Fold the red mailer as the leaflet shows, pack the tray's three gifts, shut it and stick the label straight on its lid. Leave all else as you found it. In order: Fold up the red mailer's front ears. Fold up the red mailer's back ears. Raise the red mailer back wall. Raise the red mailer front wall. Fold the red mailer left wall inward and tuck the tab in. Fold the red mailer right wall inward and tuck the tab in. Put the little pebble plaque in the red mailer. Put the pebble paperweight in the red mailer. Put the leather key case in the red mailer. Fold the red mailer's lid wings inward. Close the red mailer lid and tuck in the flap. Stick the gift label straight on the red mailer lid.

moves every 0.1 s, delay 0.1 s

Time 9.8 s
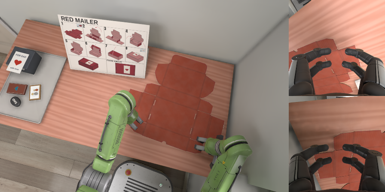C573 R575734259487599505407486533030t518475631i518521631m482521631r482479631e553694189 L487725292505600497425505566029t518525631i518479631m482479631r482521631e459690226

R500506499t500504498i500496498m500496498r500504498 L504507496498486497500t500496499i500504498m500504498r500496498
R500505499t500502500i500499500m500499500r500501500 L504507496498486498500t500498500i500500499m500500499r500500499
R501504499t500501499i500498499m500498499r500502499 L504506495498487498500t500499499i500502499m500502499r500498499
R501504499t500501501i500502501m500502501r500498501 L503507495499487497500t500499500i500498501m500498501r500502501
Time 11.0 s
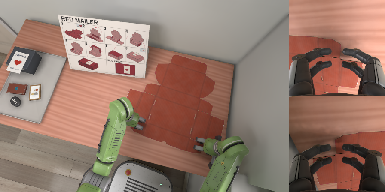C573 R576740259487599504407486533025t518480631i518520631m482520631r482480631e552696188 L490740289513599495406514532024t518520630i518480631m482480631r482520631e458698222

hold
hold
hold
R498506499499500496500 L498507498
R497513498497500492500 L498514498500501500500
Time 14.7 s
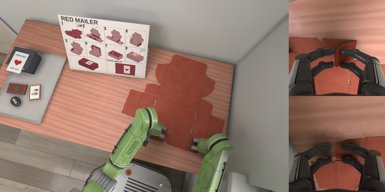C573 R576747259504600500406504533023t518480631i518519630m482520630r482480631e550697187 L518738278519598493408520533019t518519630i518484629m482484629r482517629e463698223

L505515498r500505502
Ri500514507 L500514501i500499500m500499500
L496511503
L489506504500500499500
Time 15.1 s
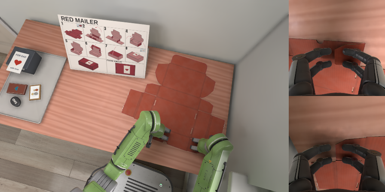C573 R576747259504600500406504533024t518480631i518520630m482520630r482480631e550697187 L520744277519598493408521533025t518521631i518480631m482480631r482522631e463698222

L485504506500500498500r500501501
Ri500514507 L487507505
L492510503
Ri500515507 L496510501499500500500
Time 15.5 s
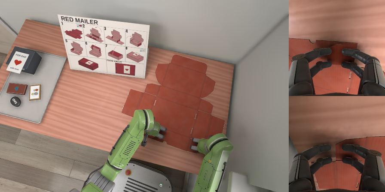C573 R576747259504600500406504533024t518480631i518520630m482521630r482480631e550697187 L516745279521597493408522533022t518518629i518480631m482480631r482519629e461699221

Lt500504503r500505504
Lt500505504r500506505
Lt500506504r500507505
Lt500507505r500508506
R499509499500500503500i500515507 Lt500508505
R501507499502499508500 Lt500509506r500509506
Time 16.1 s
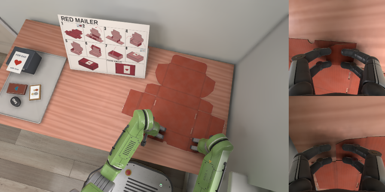C573 R576747259504600500406504533024t518480631i518520630m482521630r482480631e550697187 L516746279521597493408522533021t518517628i518479630m482480631r482517628e461699221

R500505500503499511500 Lt500509506r500510506
R498504501503500511500m500508505 Lt500510506r500510507
R495504501502501507500i500511505m500505503 Lt500510507r500511507
R492504502i500508504m500502502 Lt500510507
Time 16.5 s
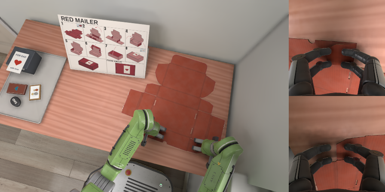C573 R576747259489599505406488532030t518480631i518526633m482527633r482480631e552697187 L516745279521598493408522533022t518518628i518479631m482479631r482518629e461699221

R491504502499500500500i500505503m500500501 Lt500511507r500511507
R491504502i500503502m500499500 Lr500511507
R492504502i500501502m500498500 Lr500512507
R494504502i500500501m500498499 Lt500511507
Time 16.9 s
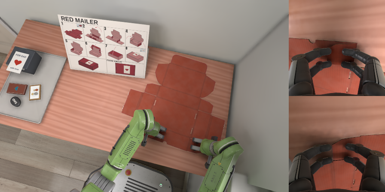C573 R574747259486599505407486533032t518480631i518527634m482526634r482480631e551697187 L516745279521598494408522533023t518519630i518479631m482479631r482519630e461699221

R496503501i500500501m500498499
R496502501t500500499i500495497m500495497r500503499 L496510501t500511506r500512506
R497498501t500502498i500491495m500491495r500506497 Lt500512506r500512506
R497493501500500501500t500504498i500489494m500490495r500509497 Lr500513506
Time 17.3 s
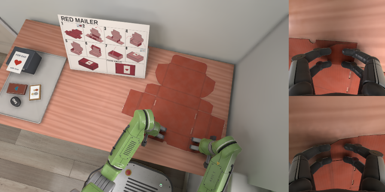C573 R573747260487599505407486533030t518479631i518524633m482523632r482479631e551697187 L516745279521598494408522533024t518520630i518479631m482479631r482519630e461699221

R495486502i500493496m500494497r500508497
R492481503501500502500i500497499 Lt500511507
R486479505t500501500i500501501m500501501r500505498
R481478507501499503500t500500501i500503502m500503502r500504499
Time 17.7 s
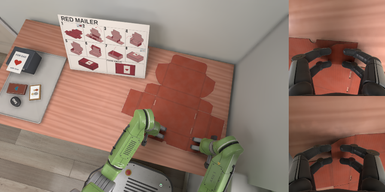C573 R572741260486599505407485533018t518481629i518515628m482514628r482481630e551696188 L516745279521598494408522533026t518522630i518479631m482479631r482521631e461699221

R475481509t500499501i500503502r500503500 Lt500509506
R471487511500500503500i500503501m500503501 Lt500508506r500510505
R468497512500500504500r500503500
R467507512500499504500t500501502m500502501r500501501 Lt500507506r500509505
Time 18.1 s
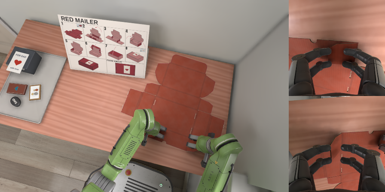C573 R564732263484598507407482533022t518480628i518517630m482517629r482480629e551695190 L516745279521598494408521533027t518522631i518479631m482479631r482522631e461698221

R468516511t500498504m500502501
R470523511i500501501 Lt500507505
R474519512500500502500i500500501m500499500r500499503 Lr500509504
R478513509m500499500
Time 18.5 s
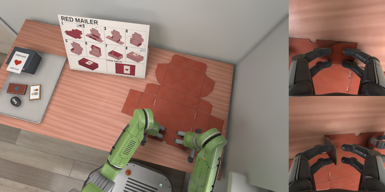C573 R550736267481598506407480532021t518481630i518519630m482519630r482482629e549696191 L515745280521598494408522533025t518521631i518479631m482479631r482521631e461699221

R485514505
R493516502t500499500i500502500m500502500r500498500
R500514501r500496501
R503511500
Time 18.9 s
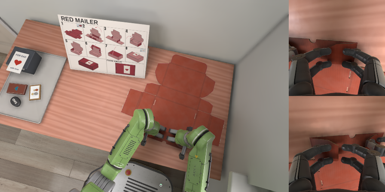C573 R544742269480598507408479532023t518480630i518519631m482518630r482482630e548697191 L515745280521598494408522533025t518521631i518479631m482479631r482521631e461699221

R503506500r500497501 Lr500509505
hold
R501502500t500499501 Lt500507505
Lr500508504
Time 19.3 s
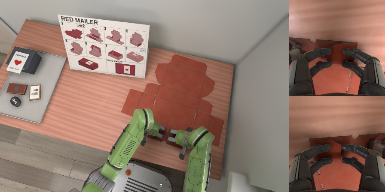C573 R545745269480598507408479532024t518480630i518521631m482520630r482480630e548697190 L515745280521598494408522533025t518521631i518479631m482479631r482521631e461699221

R500500500t500499502r500497502 L498509499
R500490500 L498499499
R501478500 L498487499499500500500
R506469500499500498500 L499472500500500502500
R513466499498500496500t500500499r500501499 L501462504502500504500t499500500r500496498
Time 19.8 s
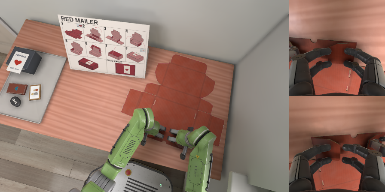C573 R545740270480598507408479532026t518479631i518521631m482520630r482478631e548697191 L515743280520598493408521533031t518526635i518479631m482480631r482527634e461699221

R525470507498500495500 L499463517502500504500t500495496r500493496
R537478518499500496500r500502499 L495471533502500504500t500494495r500493496
R544488529 L491483547501500503500t500495496
R546497534 L489495555
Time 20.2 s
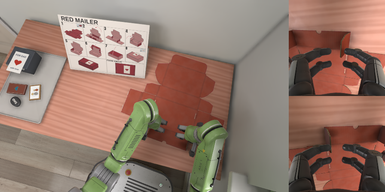C573 R556728273486599505407485533025t518479631i518521631m482520630r482479631e551692199 L514728287515599496407515533028t518523632i518479631m482479631r482522631e466695230

R546504536 L488504558
R543510536500500499500 L489510556
R540516537 L492516554
R536521536 L495520552
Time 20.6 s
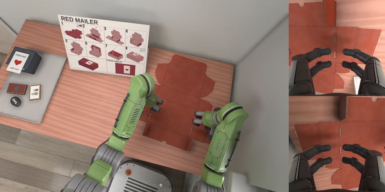C573 R575729289486599504407485533025t518479630i518521631m482520630r482480631e560686216 L509729312513599494407514533025t518521630i518479631m482480631r482521631e470688247

R532522533 L498521547
R527520529 L498520540
R519514522 L499515529
R511508513 L499509518
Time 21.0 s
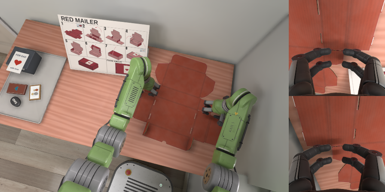C573 R590738304486599503407486533025t518479630i518521631m482520630r482480631e569676230 L507738333513599494407514534025t518521630i518479631m482479631r482521630e473678263

R505504505 L499504507
hold
L500499498
hold
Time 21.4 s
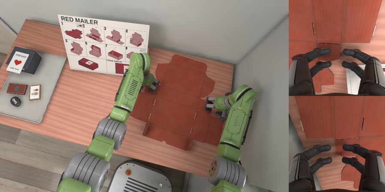C573 R593741308487599504407486533025t518479630i518521631m482520630r482480631e571672234 L507741338513599495407514533025t518521630i518479631m482480631r482521630e473674268

hold
hold
R499506500498500494500 L499506500
R498512499496500488500 L499511500
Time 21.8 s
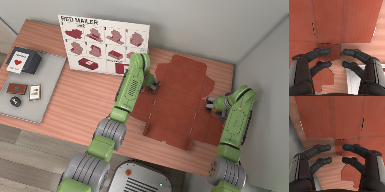C573 R593741308487599505407486533025t518479630i518521631m482520630r482480631e571672234 L507741338513599495407514533025t518521630i518479631m482479631r482521630e473674267

R498514499496500488500 L498512500
R498512499497500490500 L499510500
R498510499498500494500 L499507499
R499509498 L500505498
